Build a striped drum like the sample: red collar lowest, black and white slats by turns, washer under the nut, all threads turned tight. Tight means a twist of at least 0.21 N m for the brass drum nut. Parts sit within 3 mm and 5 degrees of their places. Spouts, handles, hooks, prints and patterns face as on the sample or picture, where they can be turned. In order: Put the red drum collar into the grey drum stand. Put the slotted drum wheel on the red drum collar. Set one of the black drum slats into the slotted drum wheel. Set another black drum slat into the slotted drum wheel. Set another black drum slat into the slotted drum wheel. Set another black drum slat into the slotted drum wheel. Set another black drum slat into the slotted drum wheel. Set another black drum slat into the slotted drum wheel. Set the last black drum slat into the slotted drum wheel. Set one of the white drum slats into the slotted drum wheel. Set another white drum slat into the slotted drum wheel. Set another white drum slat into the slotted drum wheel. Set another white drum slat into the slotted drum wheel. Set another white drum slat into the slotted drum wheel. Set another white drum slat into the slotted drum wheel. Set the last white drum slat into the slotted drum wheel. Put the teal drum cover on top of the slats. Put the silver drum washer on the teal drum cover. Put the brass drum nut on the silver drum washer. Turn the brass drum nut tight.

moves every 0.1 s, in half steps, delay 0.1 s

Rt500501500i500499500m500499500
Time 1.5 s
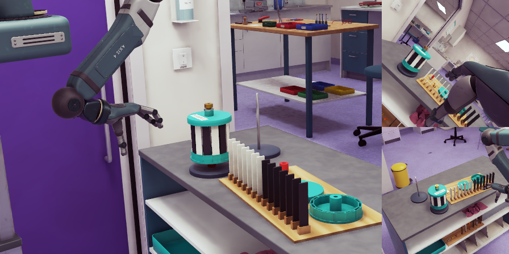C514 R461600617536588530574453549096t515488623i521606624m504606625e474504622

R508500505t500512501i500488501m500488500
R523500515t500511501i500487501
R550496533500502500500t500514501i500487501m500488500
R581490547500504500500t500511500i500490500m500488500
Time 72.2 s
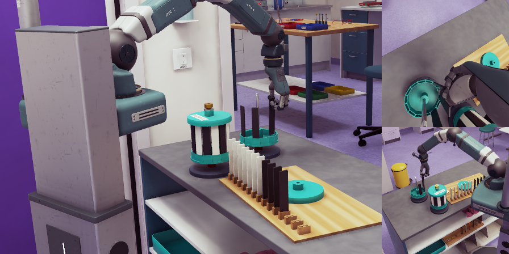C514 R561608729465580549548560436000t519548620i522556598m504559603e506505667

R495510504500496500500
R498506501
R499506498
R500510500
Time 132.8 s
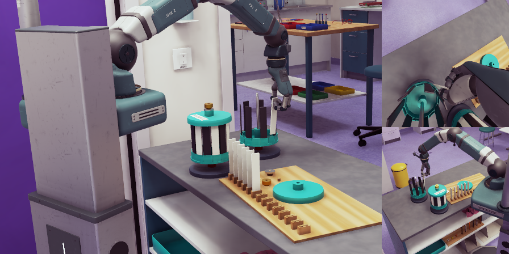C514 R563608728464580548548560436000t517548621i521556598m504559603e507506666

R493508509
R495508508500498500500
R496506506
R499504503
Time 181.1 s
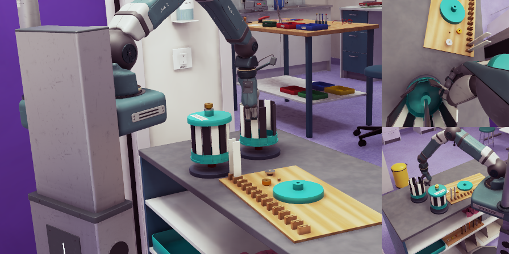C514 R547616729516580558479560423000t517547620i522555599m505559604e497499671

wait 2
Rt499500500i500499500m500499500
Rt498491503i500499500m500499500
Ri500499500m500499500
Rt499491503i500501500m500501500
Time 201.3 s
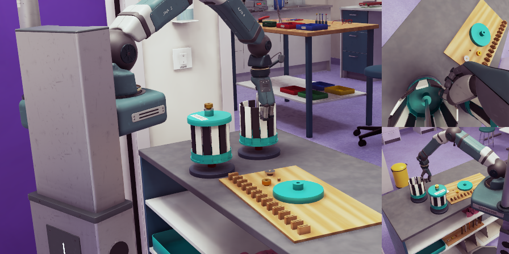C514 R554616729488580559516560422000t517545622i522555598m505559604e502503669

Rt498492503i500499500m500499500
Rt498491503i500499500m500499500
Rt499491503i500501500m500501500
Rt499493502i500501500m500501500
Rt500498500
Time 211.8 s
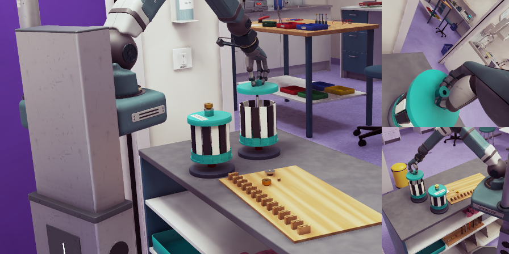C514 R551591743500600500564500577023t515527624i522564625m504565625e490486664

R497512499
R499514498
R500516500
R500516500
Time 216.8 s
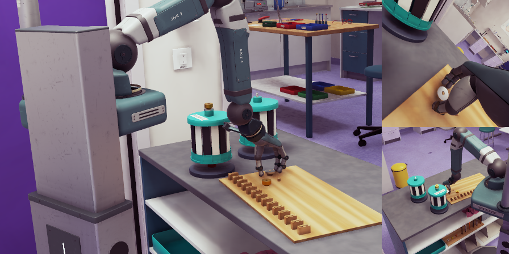C514 R552650679500600500586500551046t515516624i521577625m504578625e517510655

Rt500506500i500495500m500494500
Rt500512500i500489500m500488500
Rt500512500i500489500
Rt500510500i500490500
Rt500502500i499500500m500500499
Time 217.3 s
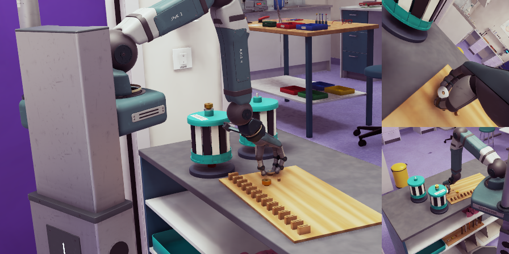C514 R552650679500600500586500551027t515526624i521568625m504568625e517510655

Rt500505498i499499499m500499499
Rt500507498i499498499
Rt500505498i500498499
R503500501t500506499i500496500m500496500
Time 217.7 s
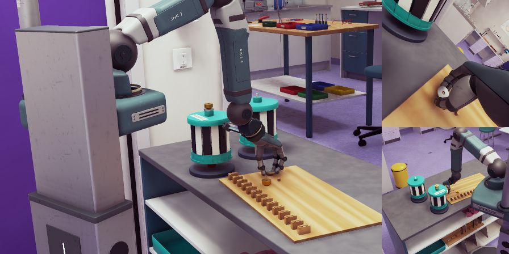C514 R552650679500600500586500551026t515527624i521568625m504568625e517510655

hold
hold
Rt500508498i500497499m500498499
R500498500
R500494500
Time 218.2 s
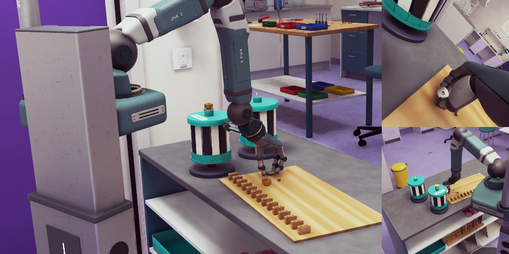C514 R552650680500600500586500551026t515526624i521566625m504567625e517510655

R500486500
R501470504t500506499
R502452512t500507499i500496499m500497499
R502428533500494500500t500506499i500497499
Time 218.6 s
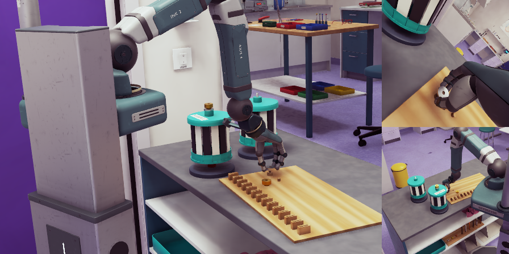C514 R553645680500600500586500551026t515527624i521567625m504567625e516507654

R504408556500490500500
R505398571500486500500
R504396580498486501500
R505398588500486500500
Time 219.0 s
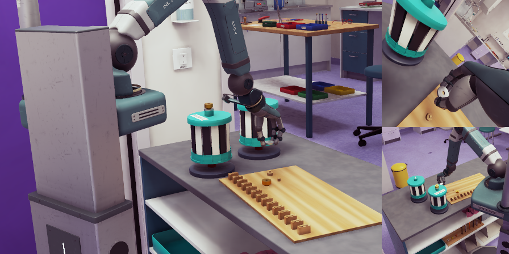C514 R553627692500600500582500557026t515527624i521567625m504567625e507493654

R503402595500486500500
R501412600500484500500
R498418605500484500500
R495424613500484500500
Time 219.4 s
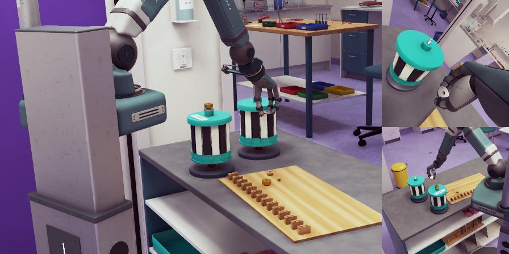C514 R554607711500600500575500566026t515527624i521567625m504567625e497484655

R490434617500484500500
R485454616500484500500
R484474606500484500500
R485496576
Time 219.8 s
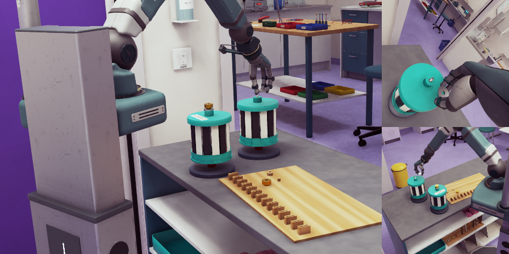C514 R553595734500600499567501574026t515527624i521567625m504567625e492484660

R490514542502494499500t500507498i500496499
R495514517
hold
R499500503t499506499i499497500
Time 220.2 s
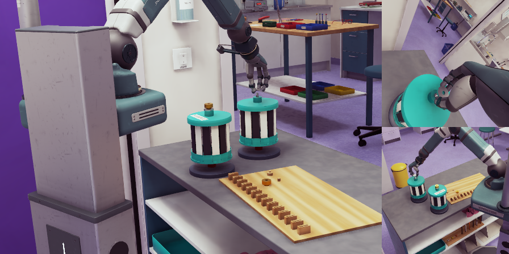C514 R551597742500600500564500577025t515527624i522567625m504567625e492488665

hold
hold
R497504499499496498500t500506499
R496508500497494497500
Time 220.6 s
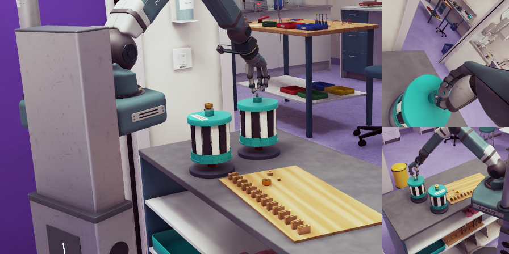C514 R551597742500600500564500577026t515526624i521567625m504567625e492488665

R494512500497494497500
R496514501497494497500
R498514501
R500514500500500500500
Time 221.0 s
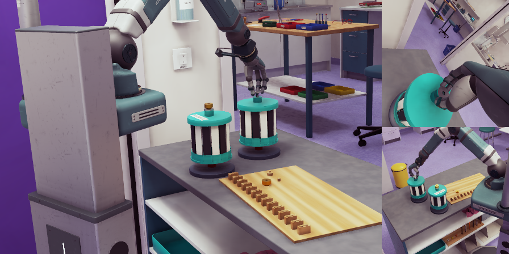C514 R550599742503600498560500580026t515526624i521567625m504567625e492489666

R500512500
R500512500
R500510500
R500510500
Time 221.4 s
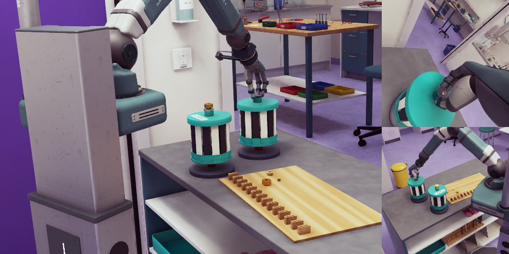C514 R550602742502600498561500580026t515526624i521567625m504567625e492491667

hold
hold
hold
Rt500503500i500498500m500499500
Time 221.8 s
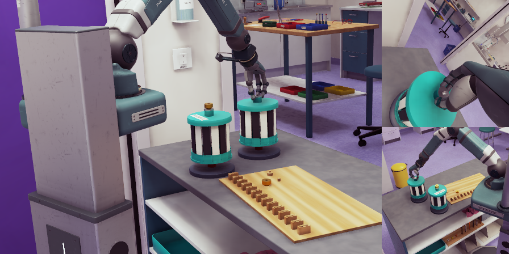C514 R550603742502600498561500580026t515526624i521567625m504567625e493491667

Rt500499500i500499500m500499500
Rt500498500i500502500m500502500
R500500500t500496500i500505500m500504500
R500490500t500492500i500510500m500509500
R499474498i500508500
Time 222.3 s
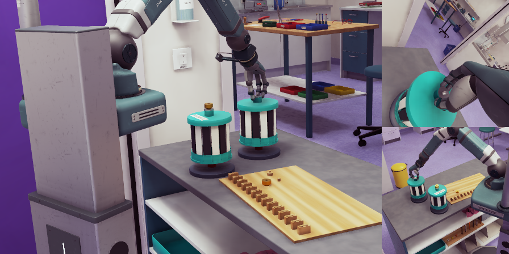C514 R550603743502600498561500580030t514524624i521569626m504569625e493491667

R499460492
R499456481500502500500t501498500i500501500
R500476449500506500500
R501502416500510500500
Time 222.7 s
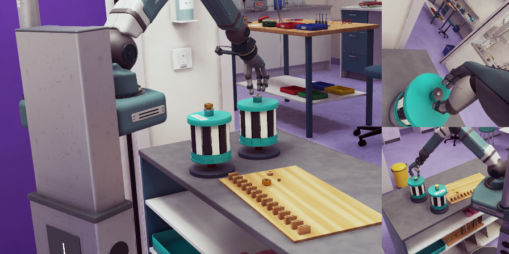C514 R550597741502600498561500579044t514517624i521576626m504576625e491487664

R503534392500514500500
R502556384501518502500
R503570382501520502500
R503572382501520502500
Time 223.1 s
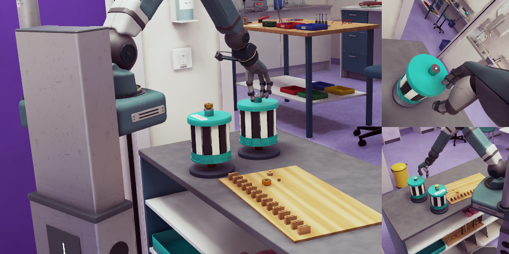C514 R550601721502600499568500573044t515517624i521576626m504577625e492482657

R501572382500520500500
R499572381500520500500
R496574380499522503500
R494574381499522503500
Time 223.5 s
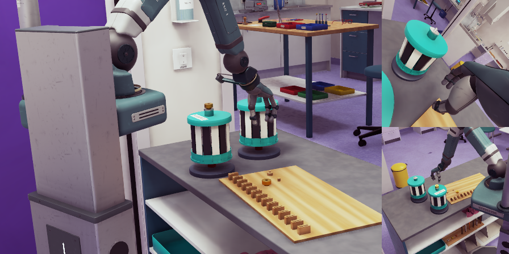C514 R550616697501600500578499562044t515517624i521576626m504577625e498484653

R494572381500524500500
R493570383500524500500
R493570389500524500500
R496568401500522500500
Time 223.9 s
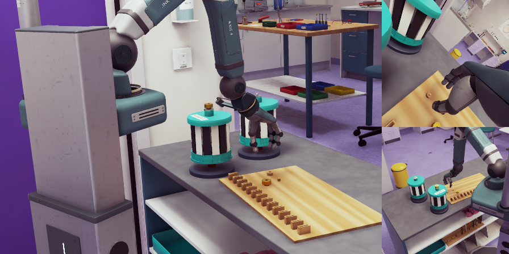C514 R548631674500600500587500548044t515517624i521576626m504577625e509492648

R498558430500516500500
R500542460500510500500
R499522481
hold
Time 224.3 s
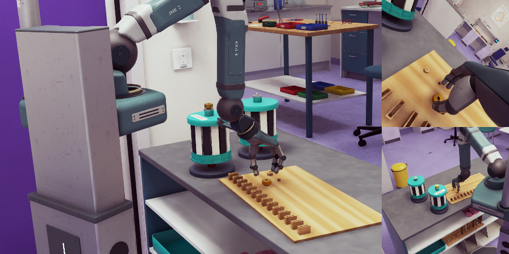C514 R547643659500600500593500537044t515517624i521576626m504577625e519502644

R501500497
hold
hold
hold
R500504500
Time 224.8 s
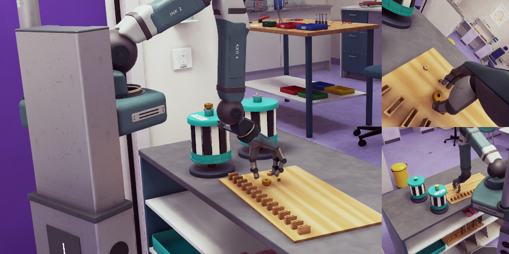C514 R547644658500600500593500537044t515517624i521576626m504577625e520503643

R500512500
R500522500
R500526500
R500524500
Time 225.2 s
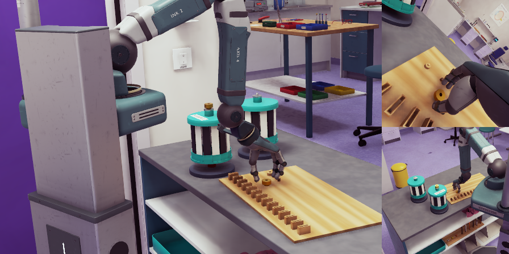C514 R547647658500600500593500537044t515517624i521576626m504577625e521505644

R500516500
R500508500
hold
hold
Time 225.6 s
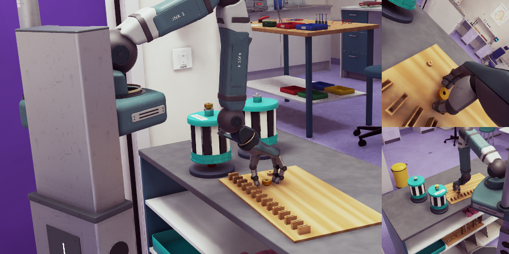C514 R547650658500600500593500537044t515517624i521576626m504577625e522509644

hold
Rt500513500i500487500m501488500
hold
Rt500512500i500486500m500487500
Rt500504500m500494500
Rt500502499i500497499m500499499
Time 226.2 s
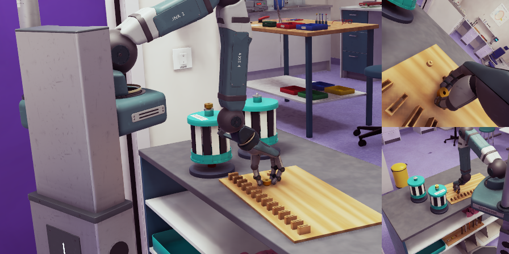C514 R547650658500600500593500537023t515527625i521565626m504566626e522509644

Rt500508497i500495497m500498498
Rt501515496i500492497m500497498
Rt501516495i500491497m500495498
Rt500510498i500494499m500496499
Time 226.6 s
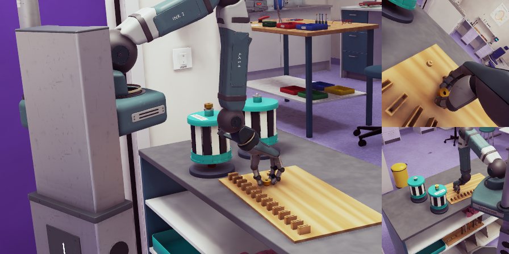C514 R547650658500600500593500537020t515529624i521562625m504565625e522509644

R500494500
R500486500
R500470504
R502454516500496500500
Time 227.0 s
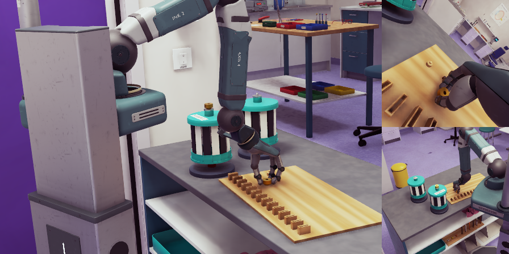C514 R547649658500600500593500537019t515529624i522562625m503565625e522508644

R504438545498490501500
R504426573498482501500t501511497i499494498m501495498
R506418596500478500500t501513496i499493497
R505416607500478500500t501514496i499492497m501494498
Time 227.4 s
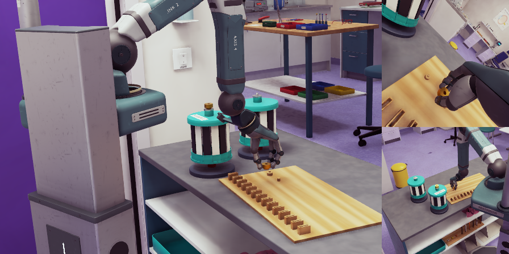C514 R548637666500600500590500544019t515529624i522562625m504565625e514497646

R506418613501478502500
R506422615500480500500
R505424618502480499500
R504428620500480500500
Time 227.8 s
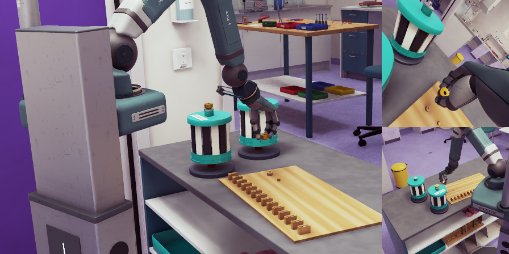C514 R549620688500600499582501557019t516530624i521562625m504565625e501485651

R503430623500480500500
R502434621500482500500
R503436623502484499500
R503438623502484499500
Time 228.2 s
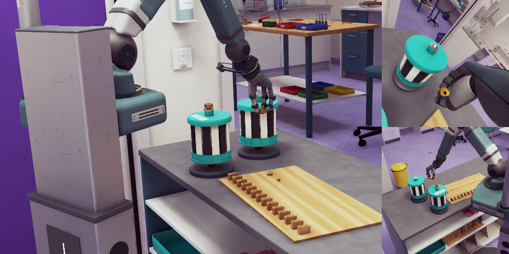C514 R550606713500600499573501568019t516530624i521562625m504565625e493482655

R499446618502486499500
R498458605500488500500
R499480577500492500500
R498500548502494499500
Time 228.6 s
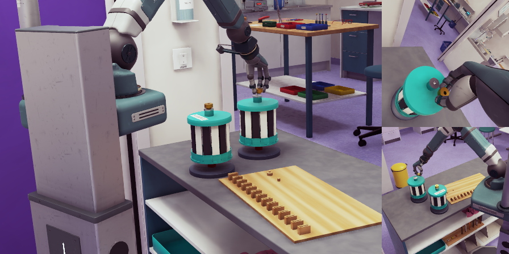C514 R551595736500600499566501575019t516530624i521562625m504565625e491485662

R499508520
hold
R498500501
hold
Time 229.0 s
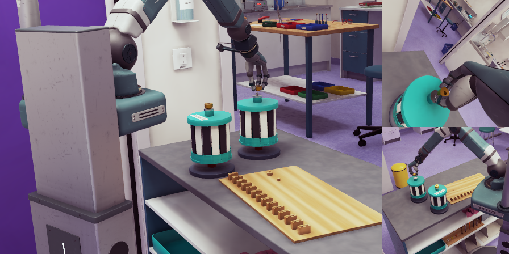C514 R551595743500600500564500577019t516530624i521562625m504565625e491488665

hold
R498502501501498497500
R496506500500496496500
R496510500
